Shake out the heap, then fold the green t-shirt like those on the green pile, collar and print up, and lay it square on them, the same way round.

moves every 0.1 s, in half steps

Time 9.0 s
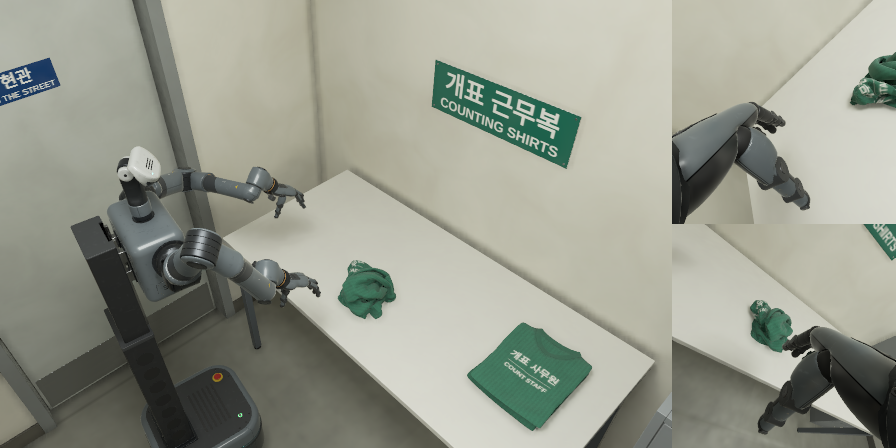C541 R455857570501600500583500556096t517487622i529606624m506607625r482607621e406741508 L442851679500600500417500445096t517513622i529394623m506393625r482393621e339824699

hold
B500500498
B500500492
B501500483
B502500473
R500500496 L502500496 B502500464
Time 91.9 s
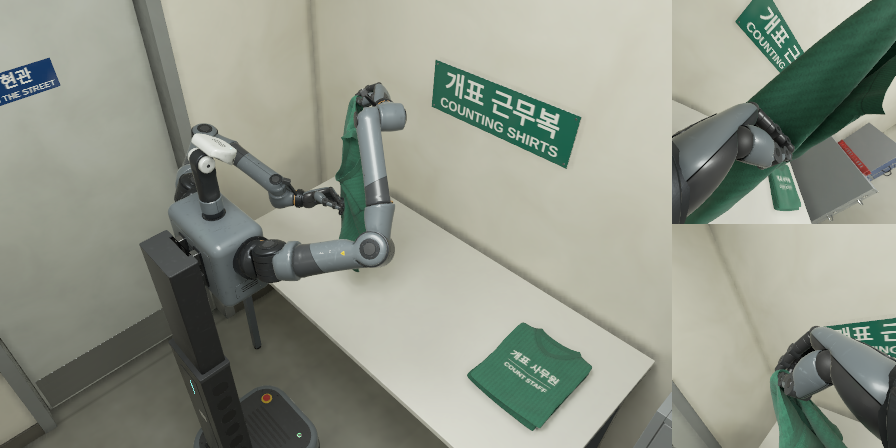C541 R510700623435548559554474580000t517544620i524556624m506556624r487552621e516748510 L493794611566505425425500434000t516456623i524447626m506448625r487449621e374765677

L478500507t501508500i500499498m500493500r499493500
L477500509t501503501i500499500m500499500r500498500
L475500510t501507500i501494500m500494500r499494500
L475500510t501503500i500496500m500498500r500497500
L478500510t500508500i501492500m500492500r499492500e459526496
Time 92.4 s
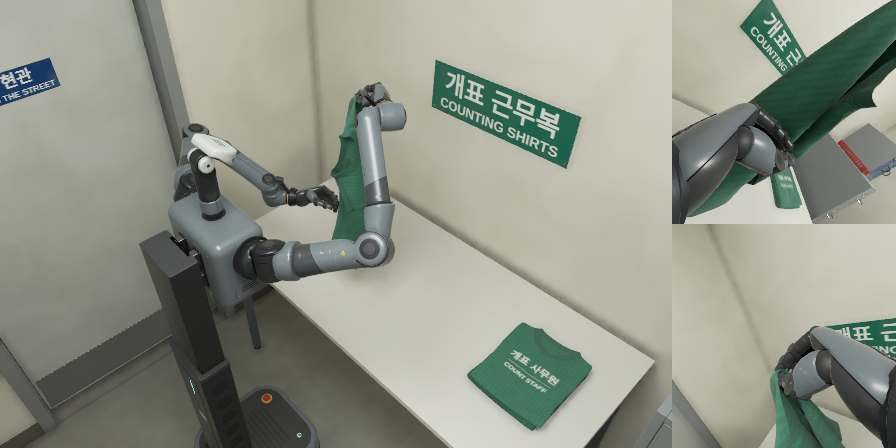C541 R510700623435548559554474580000t517544620i524556624m506556624r487552621e516748510 L486794614566505425425500434004t517464624i524443624m506443625r486442621e366764676

L478500510t500502500i500498500m500498500r500498500e448548492
L481500513t500506500i501494500m500494500r499494500e457538492
L485500508t500510500i501490500m500490500r499491500e472522492
Lt500513500i501487500m500487500r499488500
Li501490500r499490500
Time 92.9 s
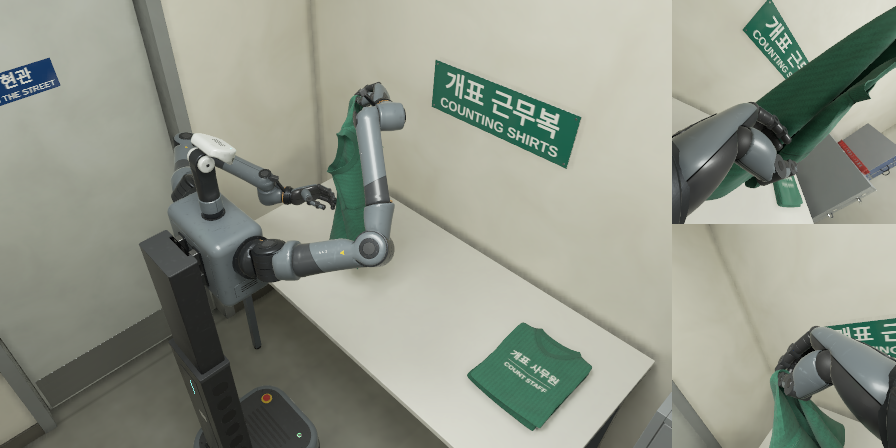C541 R510700623435548559554474580000t517544620i524556624m506556624r487552621e516747510 L483794616566505425425500434031t517477624i526430625m506429625r485430621e357771674

hold
Lr500498500
hold
hold
hold
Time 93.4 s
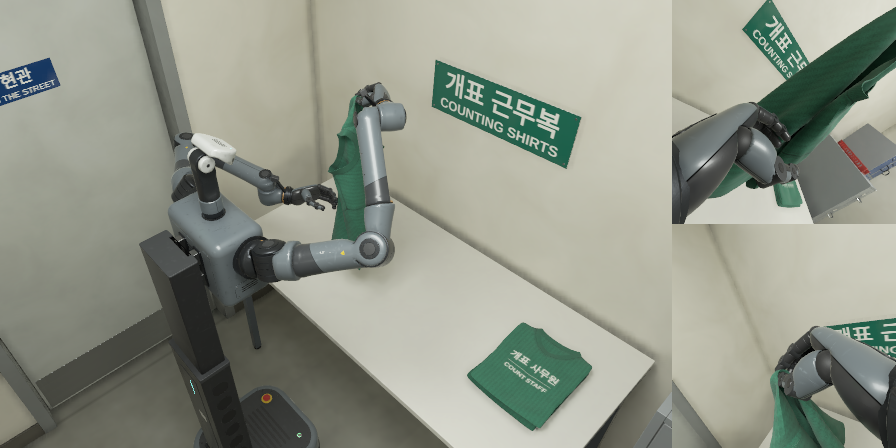C541 R510700623435548559554474580000t517544620i524556624m506556624r487552621e516748509 L483794616566505425425500434037t517480624i526426625m506426625r485426621e357771674

hold
hold
hold
hold
hold
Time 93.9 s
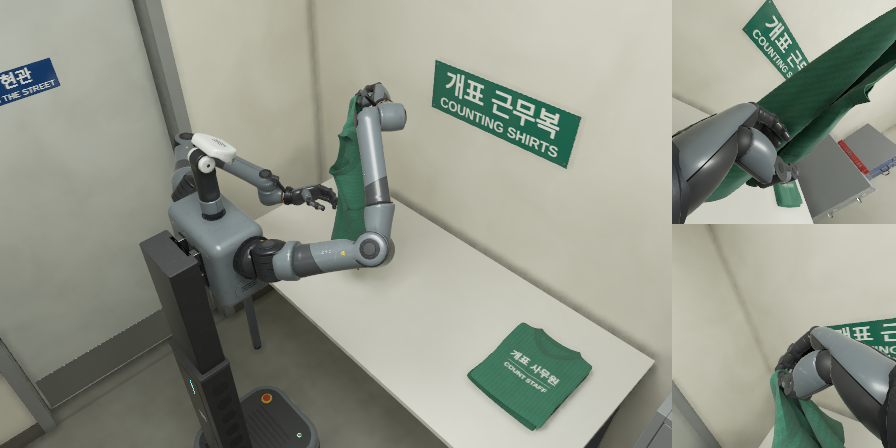C541 R510700623435548559554474580000t517544620i524556624m506556624r487552621e516748509 L483794616566505425425500434037t517480624i526426625m506426625r485426621e357771674

hold
hold
hold
hold
hold
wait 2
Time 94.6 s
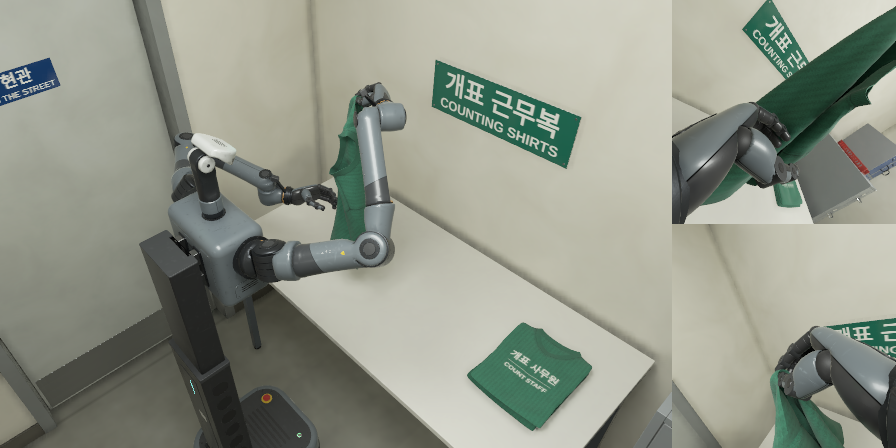C541 R510700623435548559554474580000t517544620i524556624m506556624r487552621e516748509 L483794616566505425425500434037t517480624i526426625m506426625r485426621e357771674

hold
hold
hold
hold
hold
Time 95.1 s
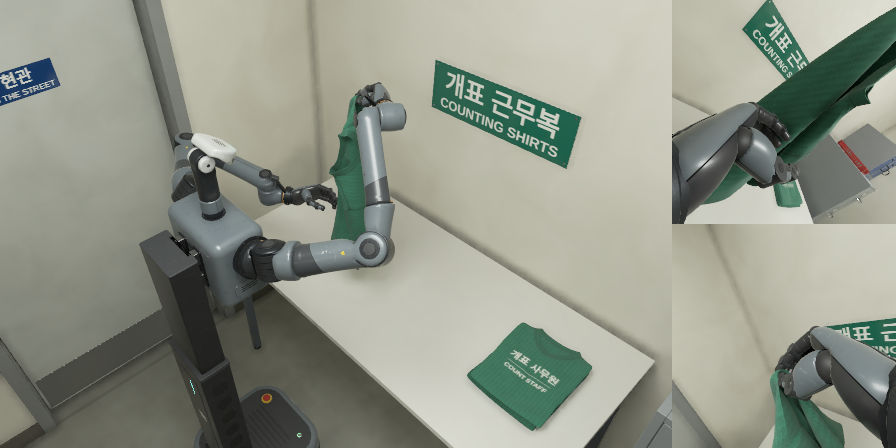C541 R510700623435548559554474580000t517544620i524556624m506556624r487552621e516748509 L483794616566505425425500434037t517480624i526426625m506426625r485426621e357771674

hold
hold
hold
hold
hold
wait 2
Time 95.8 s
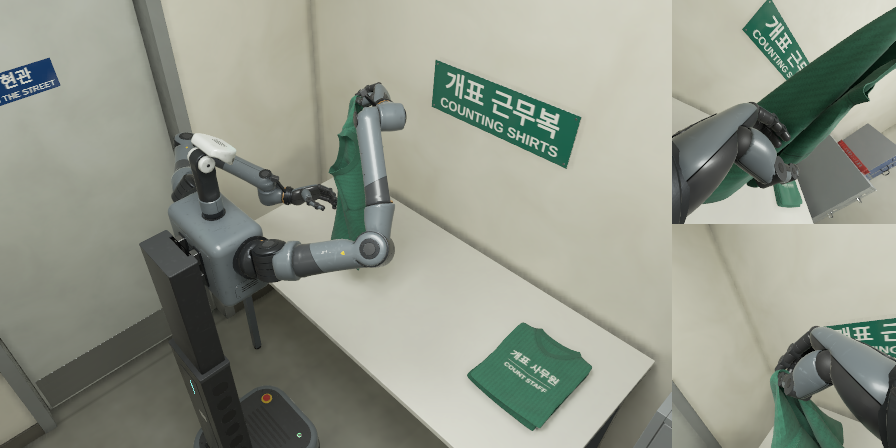C541 R510700623435548559554474580000t517544620i524556624m506556624r487552621e516748509 L483794616566505425425500434037t517480624i526426625m506426625r485426621e357771674

R502500501500504500500
R506500502500506500500
R510498506500510500500
R513498509500512500500
R516500512500514500500
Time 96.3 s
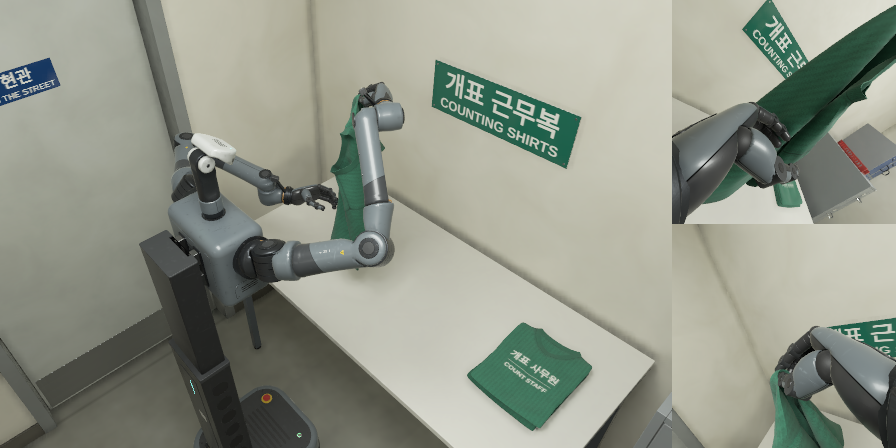C541 R513700625440548564560474576000t517544620i524556624m506556624r487552621e516747509 L483794616566505425425500434037t517480624i526426625m506426625r485426621e357771674

R518500513500518500500
R518500513498518499500
R518498513498518499500
R518500513500518500500
R517500514500518500500
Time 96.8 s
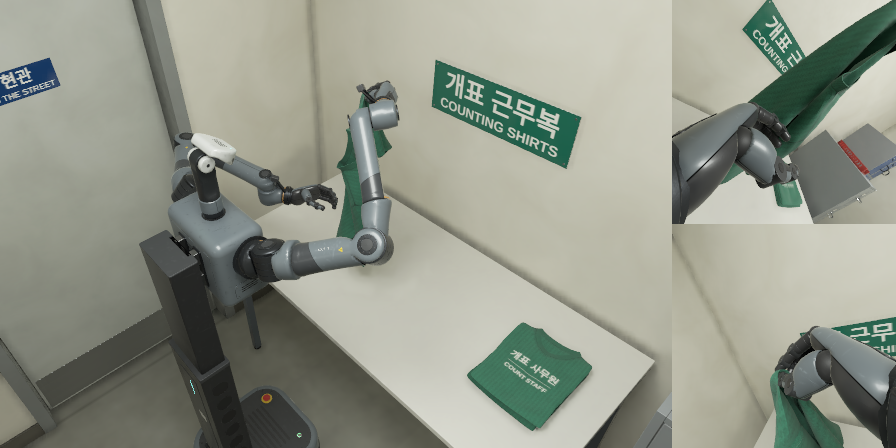C541 R518701628450548572570474566000t517544620i524556624m506556624r487552621e515745509 L483794616566505425425500434037t517480624i526426625m506426625r485426621e357771674

R518500513500518500500
R518500513501518498500
R518500513501518498500
R515498513500518500500
R517500514500518500500
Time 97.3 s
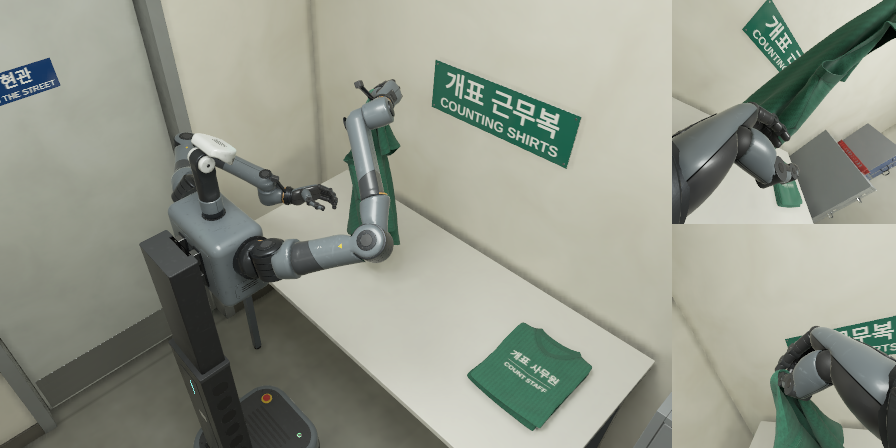C541 R524700632464548580581474552000t517545620i524556624m506556624r487552621e515743510 L483794616566505425425500434037t517480624i526426625m506426625r485426621e357771674

R517500514500518500500
R517500514500518500500t504520491
R515498513500520500500
R515500513500520500500
R515500513500518500500i499483493m500492497
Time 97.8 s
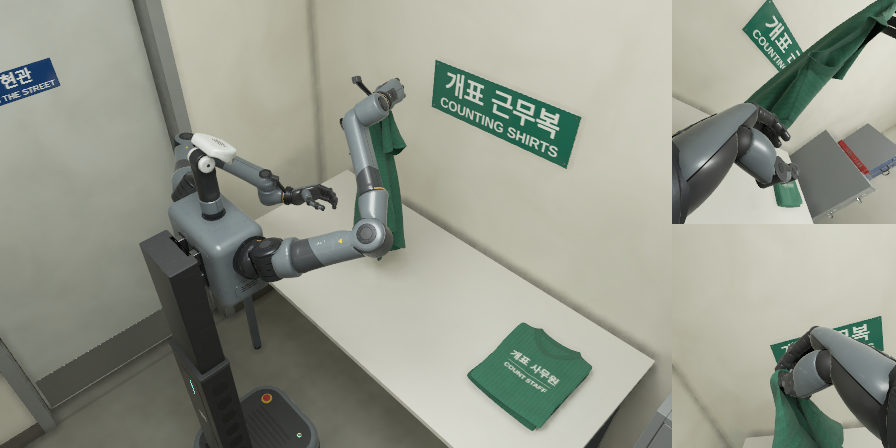C541 R529701637478548585589474538000t517545621i524557625m506557624r487552621e515741514 L483794616566505425425500434037t517480624i526426625m506426625r485426621e357771674

R515498513500518500500t504520490
R515500513500518500500r500499500e498490514
R515500513500518500500m500491496e497490513
R515500513500518500500t504521490
R515500513500518500500
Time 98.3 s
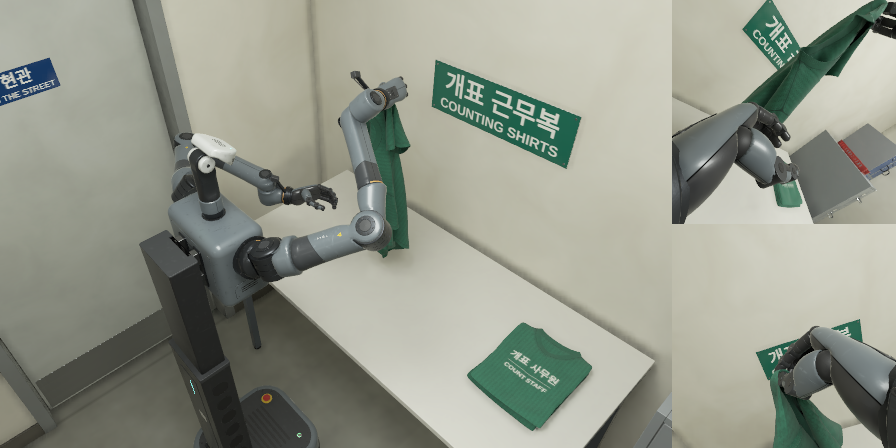C541 R533701640491548587593474524000t517545621i524557625m506557624r487551621e515739518 L483794616566505425425500434037t517480624i526426625m506426625r485426621e357771674

R514498515501518498500
R512500513501516498500
R511500509500514500500i499482493
R508500507500510500500
R505498504500506500500
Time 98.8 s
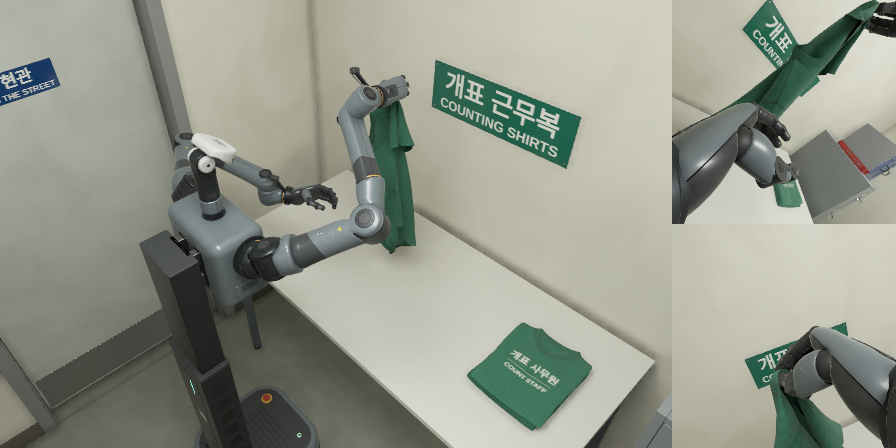C541 R537701643503548588596474511000t516545621i524557625m506557624r487551621e514738524 L483794616566505425425500434037t517480624i526426625m506426625r485426621e357771674

R502498501500504500500r500499500
Rt504522489m500491496
hold
hold
hold
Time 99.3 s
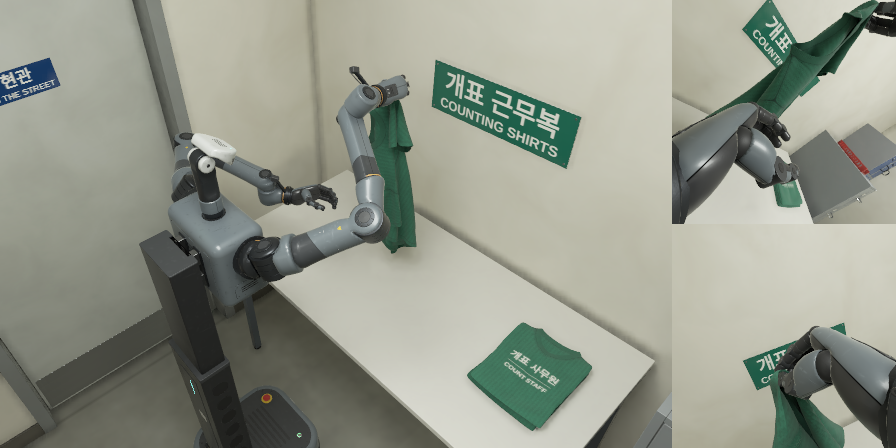C541 R537700643504548588596474510000t516545621i524557625m506556625r487550621e514738524 L483794616566505425425500434037t517480624i526426625m506426625r485426621e357771674

hold
hold
hold
hold
hold
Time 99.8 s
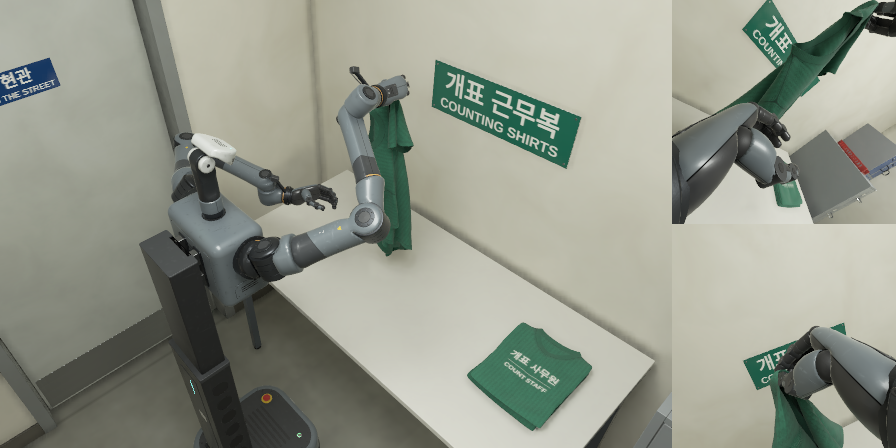C541 R537700643504548588596474510000t516545621i524557625m506556625r487550621e514738524 L483794616566505425425500434037t517480624i526426625m506426625r485426621e357771674

hold
hold
hold
hold
hold
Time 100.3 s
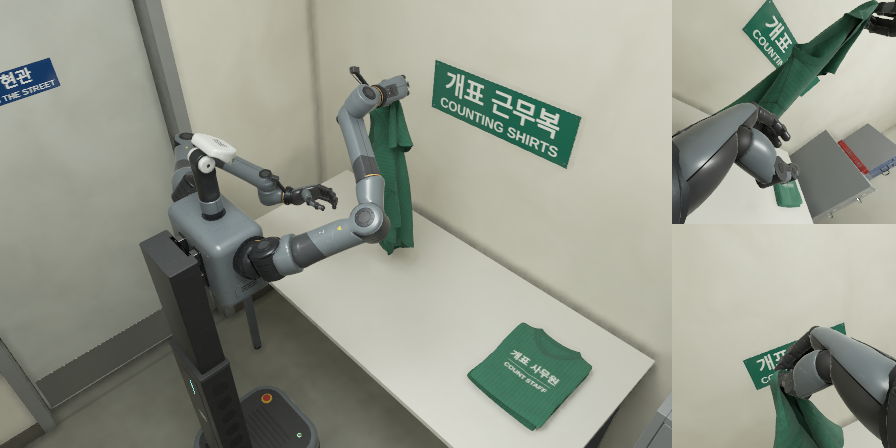C541 R537700643504548588596474510000t516545621i524557625m506556625r487550621e514738524 L483794616566505425425500434037t517480624i526426625m506426625r485426621e357771674

hold
hold
hold
hold
hold
hold
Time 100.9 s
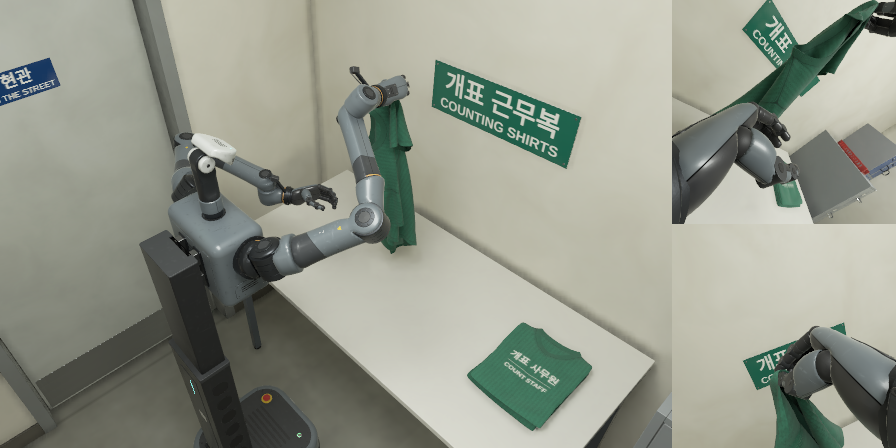C541 R537700643504548588596474510000t516545621i524557625m506556625r487550621e514738524 L483794616566505425425500434037t517480624i526426625m506426625r485426621e357771674

hold
hold
hold
hold
hold
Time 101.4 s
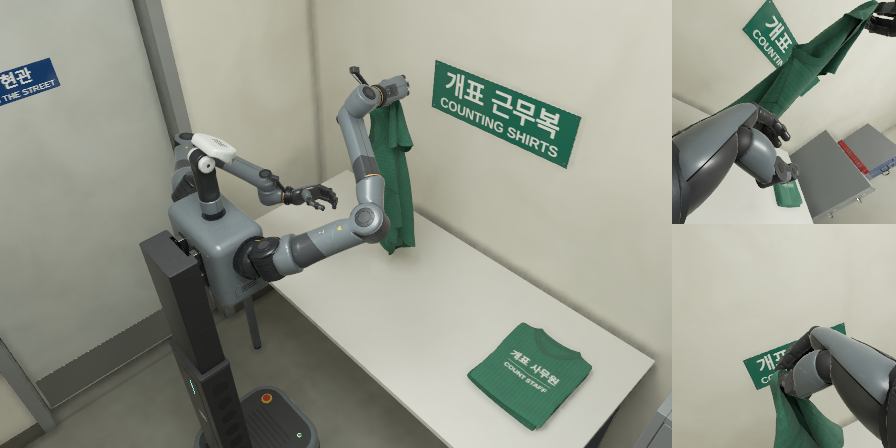C541 R537700643504548588596474510000t516545621i524557625m506556625r487550621e514738524 L483794616566505425425500434037t517480624i526426625m506426625r485426621e357771674

hold
hold
hold
hold
hold
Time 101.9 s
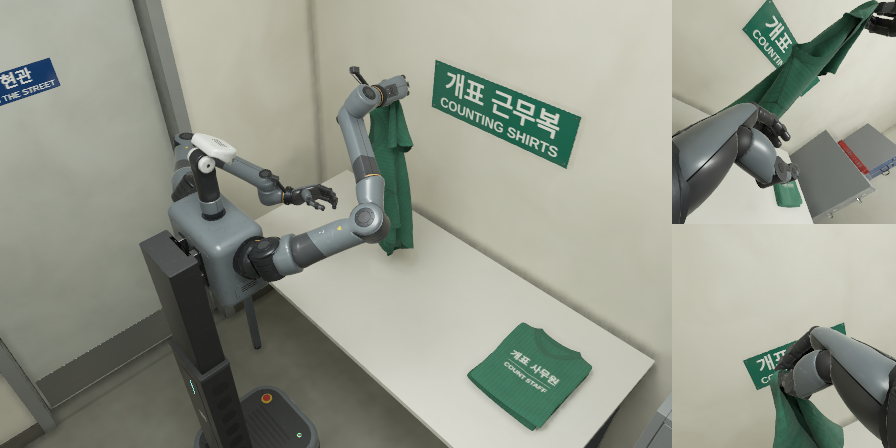C541 R537700643504548588596474510000t516545621i524557625m506556625r487550621e514738524 L483794616566505425425500434037t517480624i526426625m506426625r485426621e357771674

hold
hold
hold
hold
hold
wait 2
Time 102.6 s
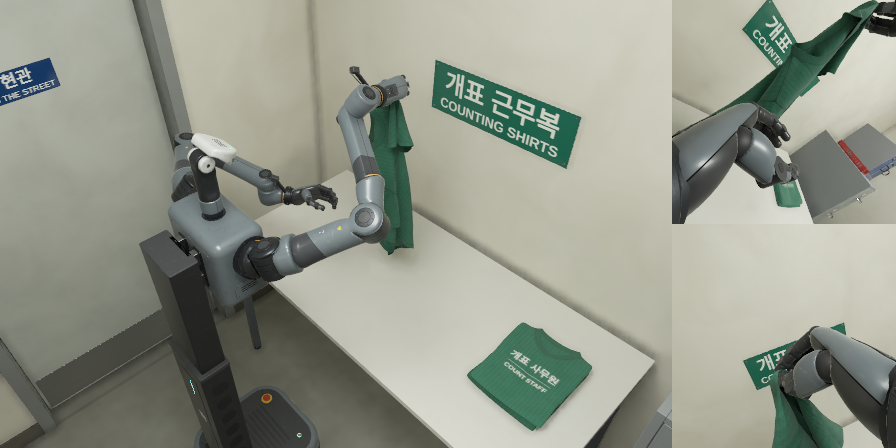C541 R537700643504548588596474510000t516545621i524557625m506556625r487550621e514738524 L483794616566505425425500434037t517480624i526426625m506426625r485426621e357771674

hold
hold
hold
hold
hold
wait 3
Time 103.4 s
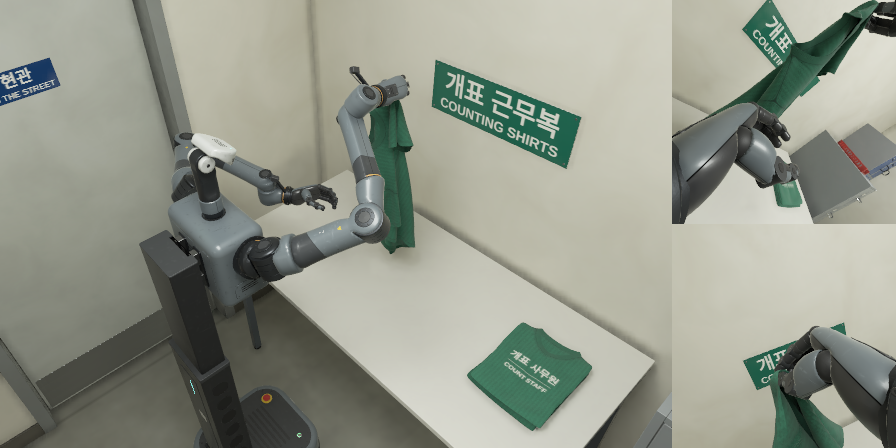C541 R537700643504548588596474510000t516545621i524557625m506556625r487550621e514738524 L483794616566505425425500434037t517480624i526426625m506426625r485426621e357771674

L500500500501500498500
L500498500503500497500
L500496503505500497500
L502492504510500495500
L505490504512500492500
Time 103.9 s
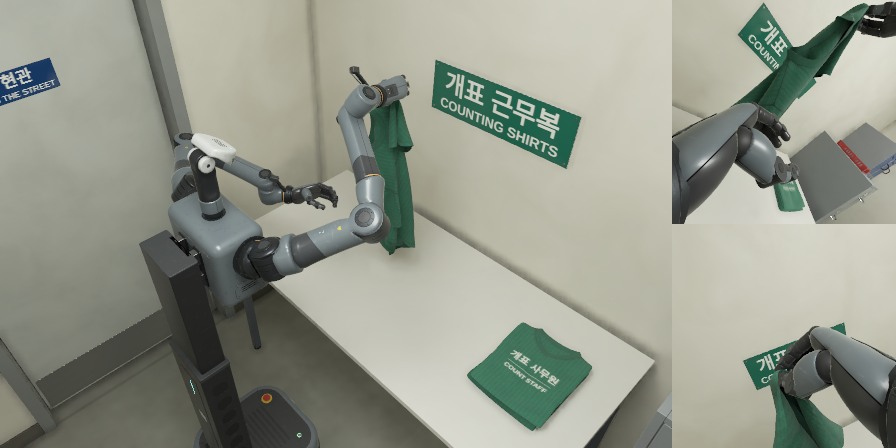C541 R537700643504548588596474510000t516545621i524557625m506556625r487550621e514738524 L483793616566507425425506435037t517480624i526426625m506426625r485426621e357772674

L506488505515500489500
L505486507516500488500
L506484508520500486500e500496503
L506480508524500484500
L508478507527500481500
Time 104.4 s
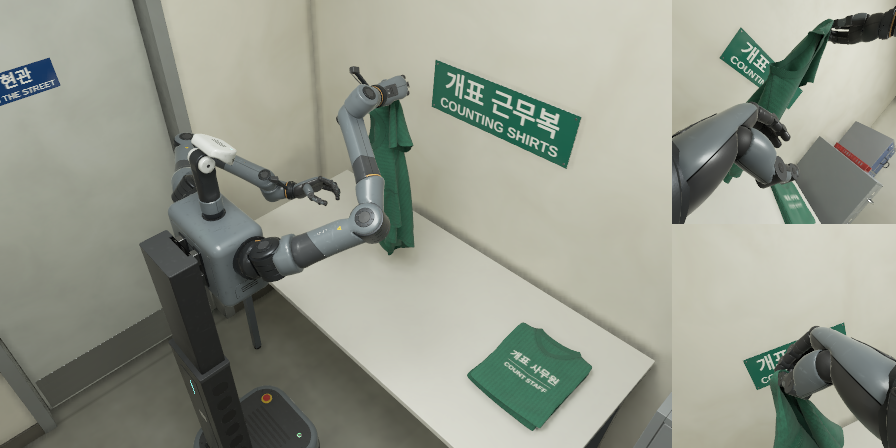C541 R537700643504548588596474510000t516545621i524557625m506556625r487550621e514738524 L485790618567512426426525437037t517480624i526426625m506426625r485426621e358772674

L508476507528500480500
L506474508531500479500
L505470507534500476500e499498502
L506466505536500473500e504498501
L506464502539500473500
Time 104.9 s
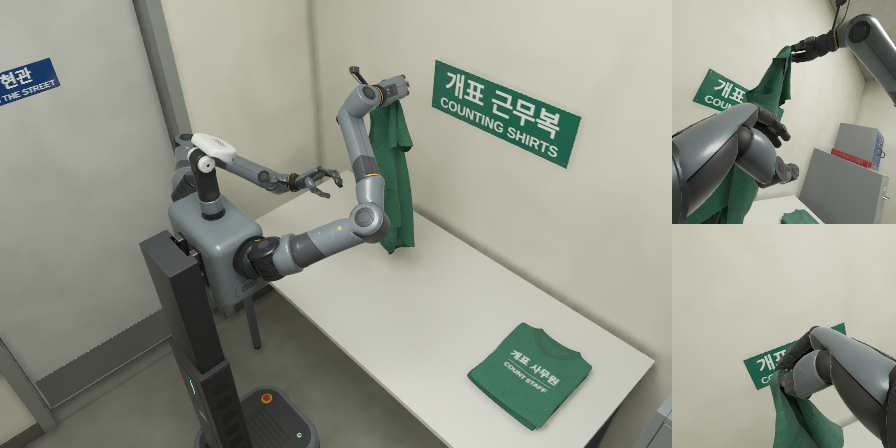C541 R537701643504548588596474510000t516545621i524557625m506556625r487550621e514738524 L487782621570520432437561452037t517480624i526426625m506426625r485426621e358772674

L503464503541498472500
L502460501543498469500
L500460497546498466500
L497458495549498465500e503504500
L494458492549498465500e503500500
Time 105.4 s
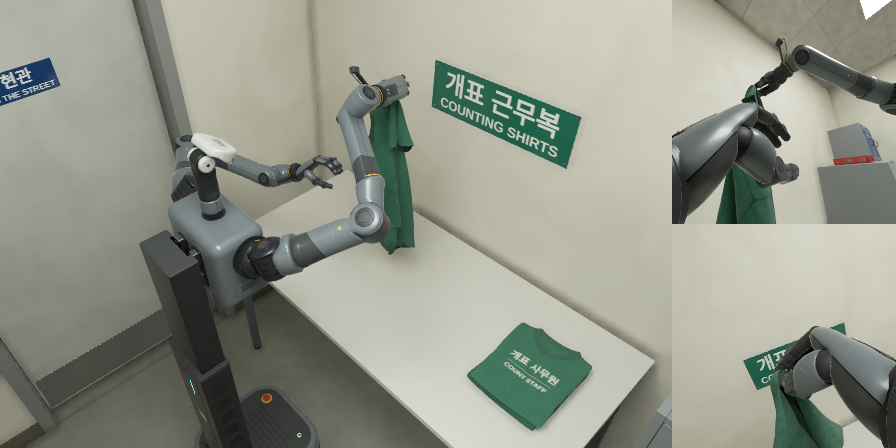C541 R537700643504548588596474510000t516545621i524557625m506556625r487550621e514738524 L488771621578524443461591485037t517480624i526426625m506426625r485426621e358774674

L491460486550500464500
L489462482552500461500
L489462480555498461500e502502501
L486466477557498459500e503508500
L481470473557498459500e503506500
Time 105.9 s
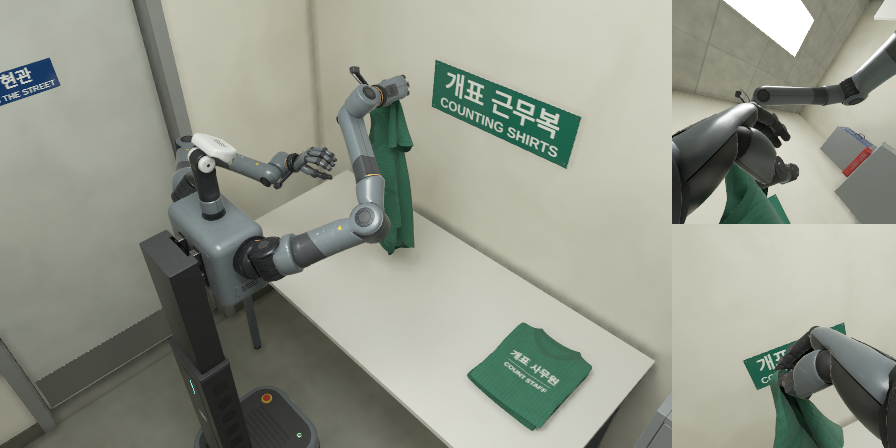C541 R537700643504548588596474510000t516545621i524557625m506556625r487550621e514738524 L485762617587521454492596528037t517480624i526426625m506426625r485426621e358775674

L479474469556498456500e503508500
L479478466559498456500e506510500
L479486466562498456500e503506500
L478496465562500456500e502504501
L478500465562500456500e502504501
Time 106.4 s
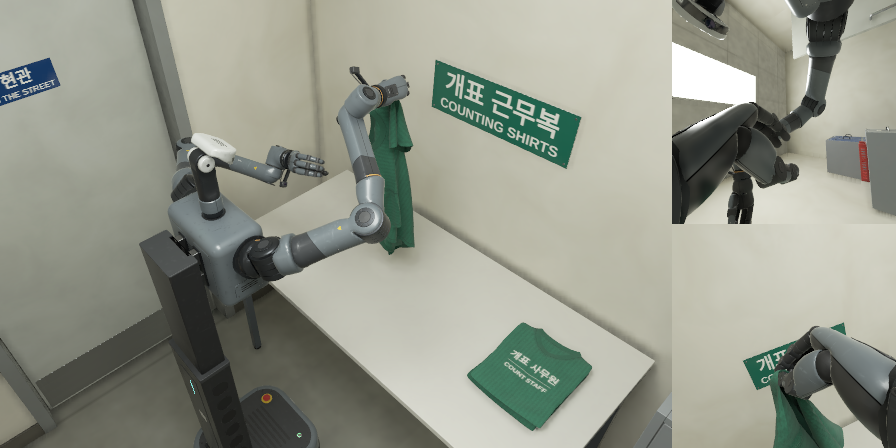C541 R537701643504548588596474510000t516545621i524557625m506556625r487550621e514738524 L479757608594504465527557578037t517480624i526426625m506426625r485426621e359776674

L478508465564500457500e504502501
L478516468565500456500e503502500
L479522469565500456500e503504500
L482528471566500457500e503504500
L487536475565500458500e506506500
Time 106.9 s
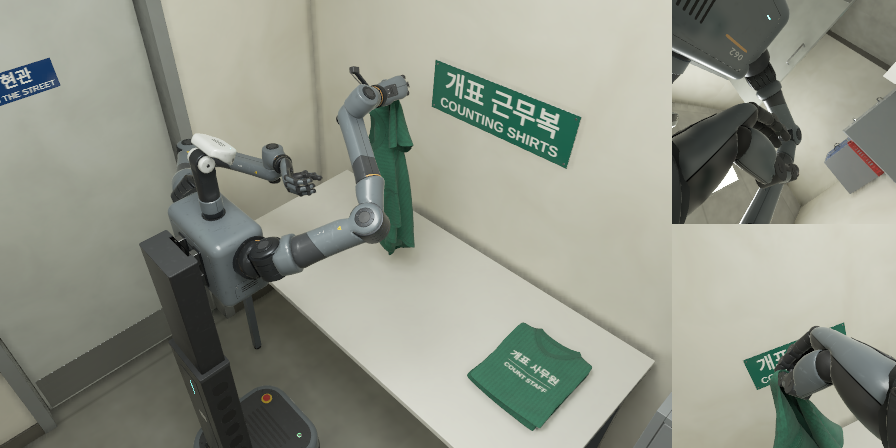C541 R537700643504548588596474510000t516545621i524557625m506556625r487550621e514738524 L474762600592486463535489593037t517480624i526426625m506426625r485426621e359778674

L492542482565500458500e503502500
L495546488567500460500e506500500
L498550493568500461500e502498501
L503552500567500463500e502504501
L506552508567500463500e503502500
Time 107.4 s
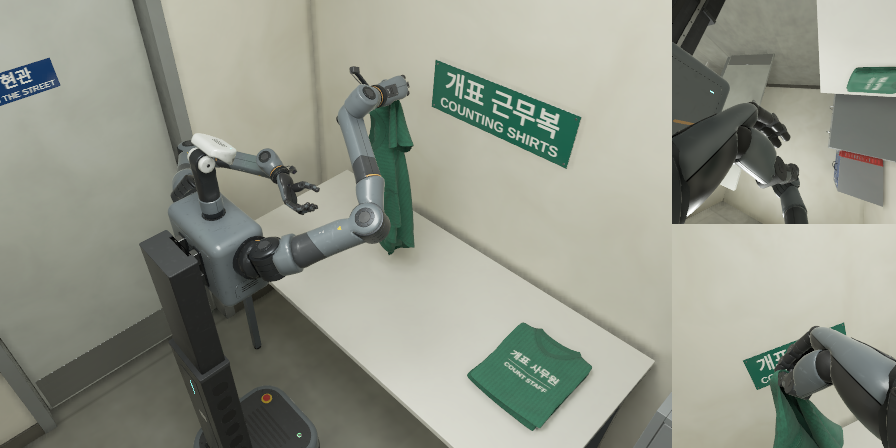C541 R537700643504548588596474510000t516545621i524557625m506556625r487550621e514738524 L474774598585477453518428567037t517480624i526426625m506426625r485426621e360779674

L511552515567498465500e506500500
L514550520566498467500e502500501
L517548526564498468500e502502501
L519546533563498470500e503502500
L521542540562496471500e500502500
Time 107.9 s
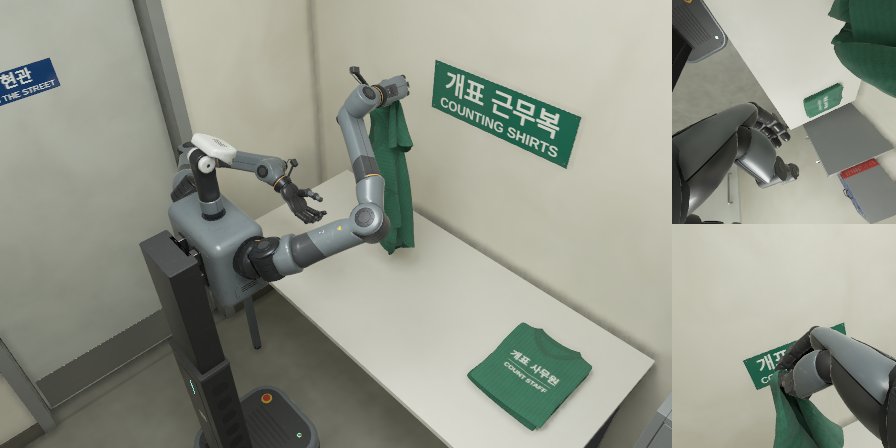C541 R537701643504548588596474510000t516545621i524557625m506556625r487550621e514738524 L478788604580483442489402514037t517480624i526426625m506426625r485426621e360781674

L523536544562496471500e500500500
L523532547562496474500e503500500
L525528548559496477500e504500501
L525522551557494478500e503502500
L525514554554494478500e500504500
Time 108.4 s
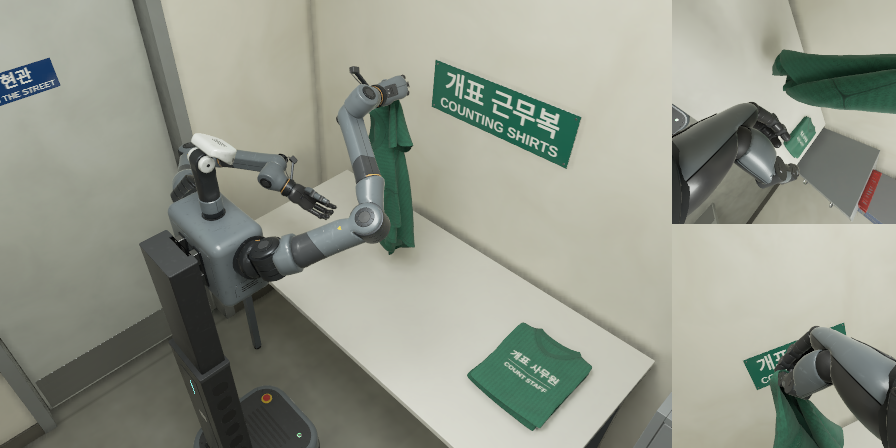C541 R537700643504548588596474510000t516545621i524557625m506556625r487550621e514738524 L485796617579496439466415461037t517480624i526426625m506426625r485426621e360781674

L525510554552494479500e503504500
L524506552550494482500e502504501
L521500550547494482500
L519498548544492483500
L518494547543492484500
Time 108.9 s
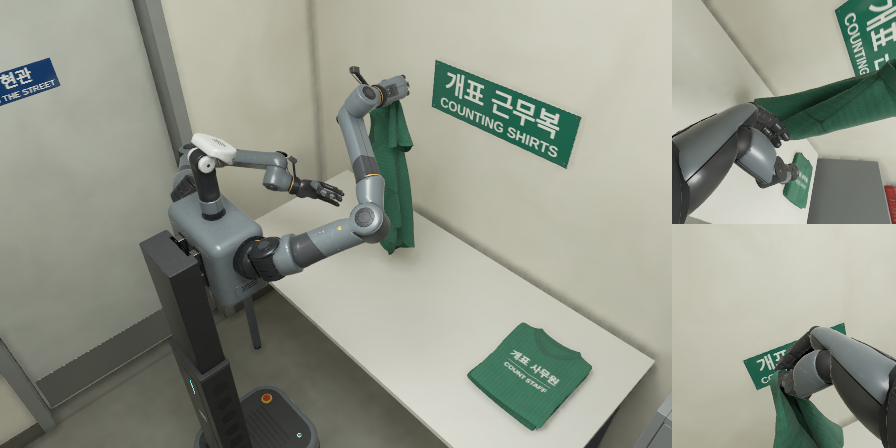C541 R537700643504548588596474510000t516545621i524557625m506556625r487550621e514738524 L491797629582507444457444430037t517480624i526426625m506426625r485426621e360782674

L515490544539494486500
L514488542536494486500
L513488537535492488500
L511488533530494489500
L509488529526494491500
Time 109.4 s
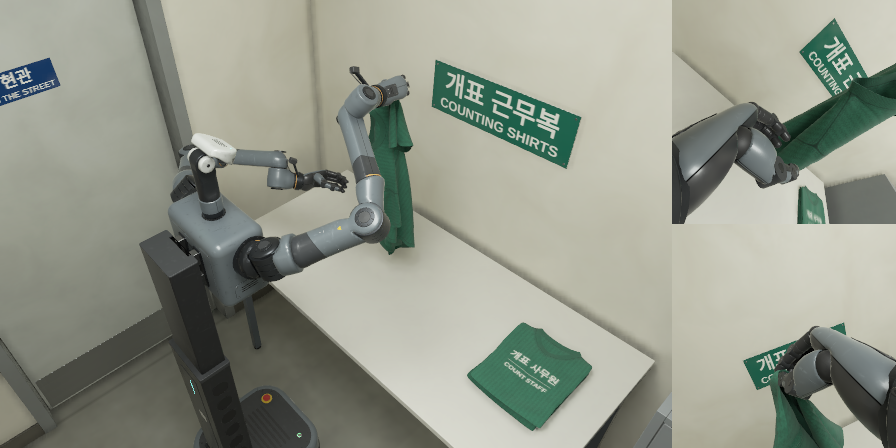C541 R537700643504548588596474510000t516545621i524557625m506556625r487550621e514738524 L495794641587515453456478413037t517480624i526426625m506426625r485426621e361784674

L508488528523494491500e499498502
L506488524522496493500
L504490520519496493500
L503492515515496495500
L502492510511496496500
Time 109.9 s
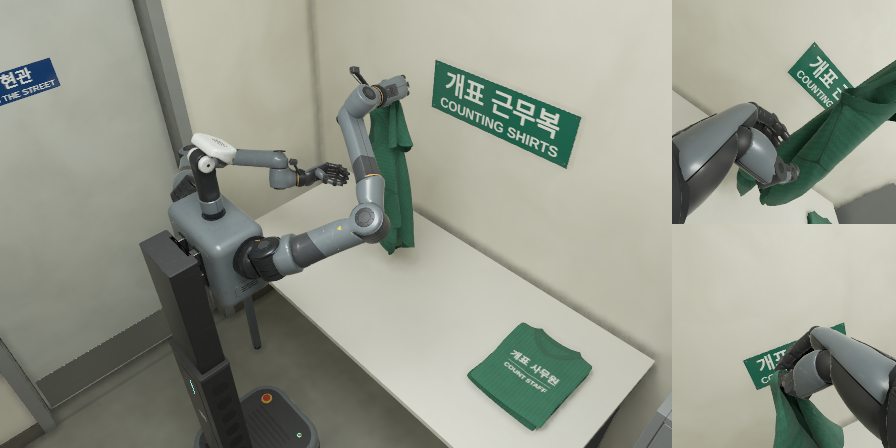C541 R537700643504548588596474510000t516545621i524557625m506556625r487550621e514738524 L497792647590517459459497409037t517480624i526426625m506426625r485426621e361784674

L502492507508498497500
L502496504
hold
hold
L503500497t500501500i500499500m500499500r500499500
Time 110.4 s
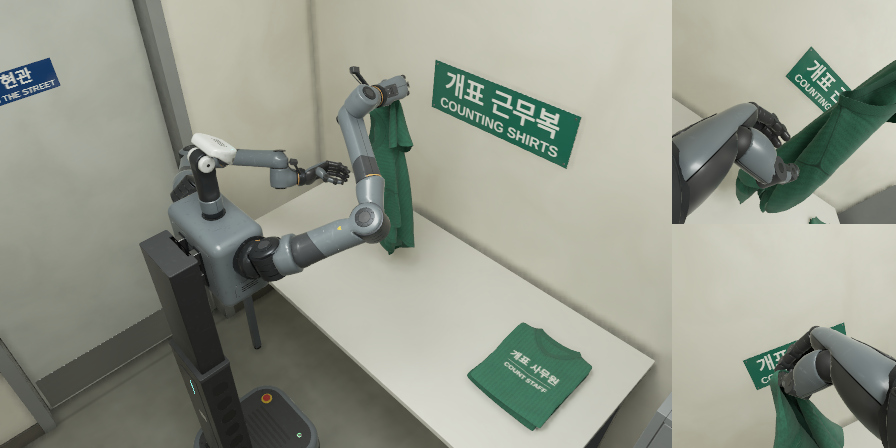C541 R537700643504548588596474510000t516545621i524557625m506556625r487550621e514738524 L497791648590517460459500409037t517480624i526426625m506426625r485426621e361784674

L508500494t500503500i500498500m500498500r500498500
L514500491t500508500i501492500m500492500r499492500
L518500489502500501500t500502500i500498500m500498500r500498500
L522502487t500506500i501494500m500494500r499494500e527528497
L526504485t500502500i500499500m500499500r500499500e531542492
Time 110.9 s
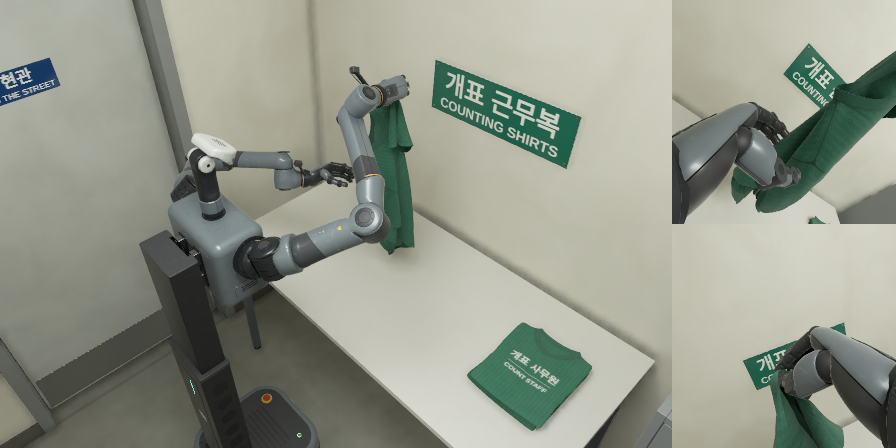C541 R537700643504548588596474510000t516545621i524557625m506556625r487550621e514738524 L502791645590518460459500409049t517486624i527420625m506420625r484420621e366788674

L527504484t500508500i501493500m500493500r499493500e533546489
L526502485501498498500t500511500i501489500m500489500r499489500e530548487
L526502485t500514500i501486500m500486500r499486500e531554482
L527502487t500501500i500500499m500500499r500500499e531556477
L527504487t500501500i500499500m500499500r500499500e531560471
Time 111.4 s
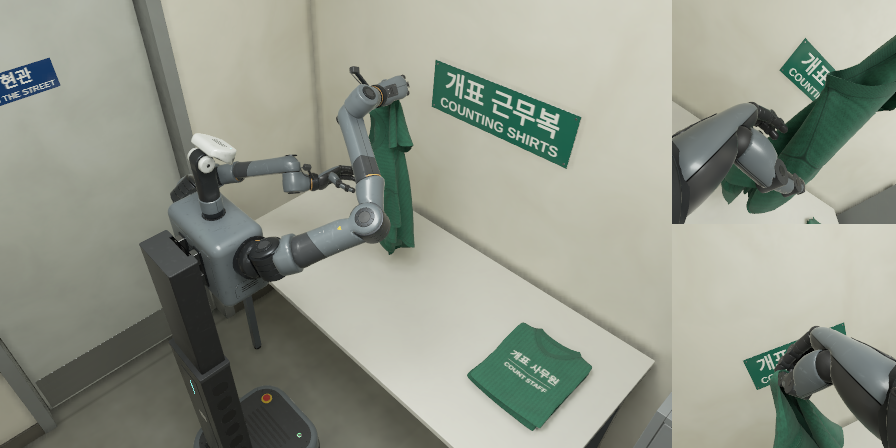C541 R537700643504548588596474510000t516545621i524557625m506556625r487550621e514738524 L509792642590517461460501408070t517497624i527411624m506410624r484410621e374801669

L526502485500500500500t500503500i500497500m500497500r500497500e533566462
L527504484e535574454
L529504485t500502500i500498500m500498500r500498500e535576441
L529504485t500501500m500499500r500499500e539582425
L527504487500500500500e542586406
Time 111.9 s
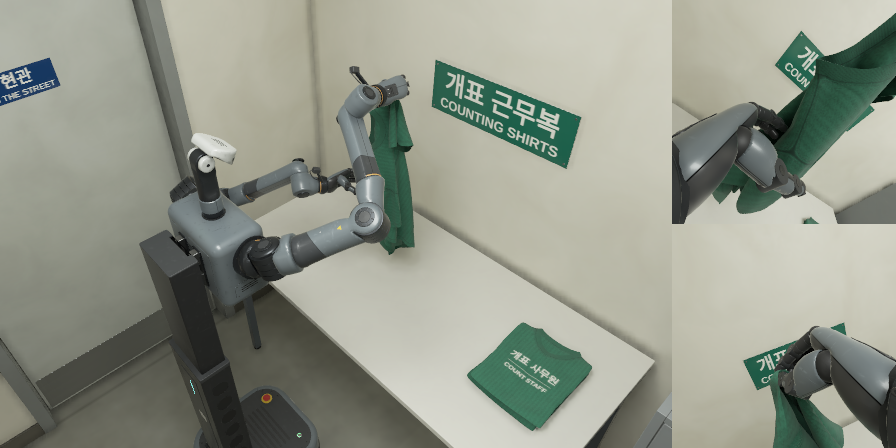C541 R537701643504548588596474510000t516545621i524557625m506556625r487550621e514738524 L517793638590518461460501408078t516501624i528406625m506406625r483406621e384820656

L525504487e543582392
L520504489t500501500r500501500e540568387
L515504492500500500500t500499500e535548398
L512502495e527530417
L505500497e516516451
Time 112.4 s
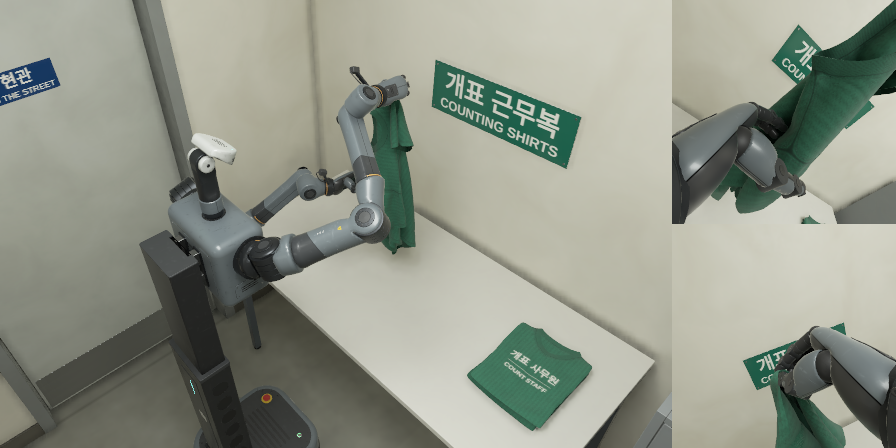C541 R537700643504548588596474510000t516545621i524557625m506556625r487550621e514738524 L522793636590518461460500408078t516500624i528407625m506406625r483406621e393836630

Le506506481
hold
hold
hold
hold
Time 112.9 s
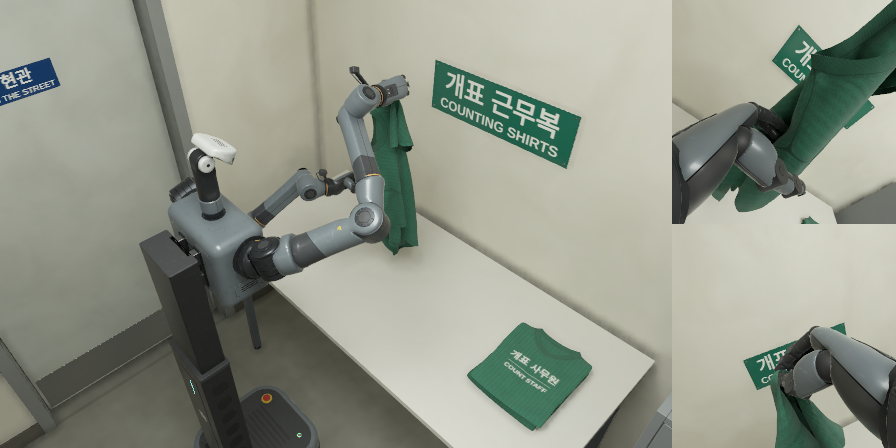C541 R537700643504548588596474510000t516545621i524557625m506556625r487550621e514738524 L521793637590518461460500408078t516500624i528407625m506406625r483406621e394836627

Le501502493
L500498497
Le502504489
L498500499
hold
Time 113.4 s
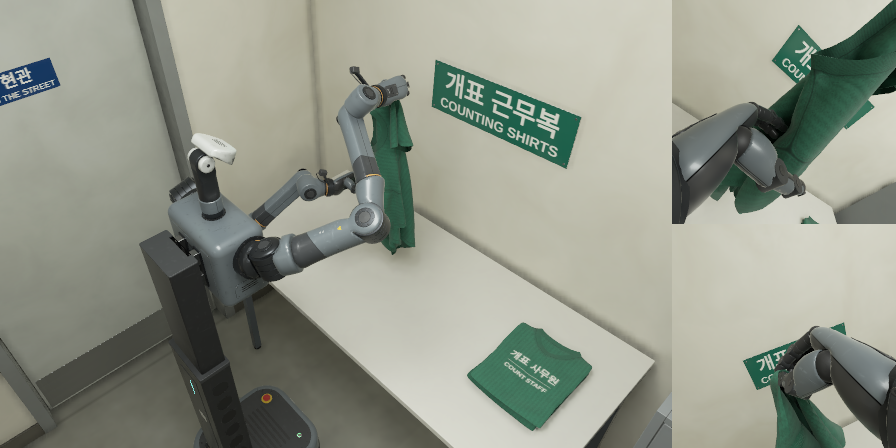C541 R537700643504548588596474510000t516545621i524557625m506556625r487550621e514738524 L521793636590518461460501408078t516500624i528407625m506406625r483406621e395837625

hold
hold
hold
hold
hold
